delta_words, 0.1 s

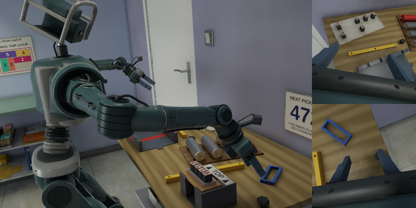R 255 445 789, 51 86 9, 21 -3 -98, 62. L -58 325 1552, 76 64 -12, -16 0 -99, 110. Base. Camera 1353, -3 27 96, 100 10 0

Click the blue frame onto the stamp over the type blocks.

R right 44 down 16 away 49 ccw 18 tipleft 2 L right 0 B500500500
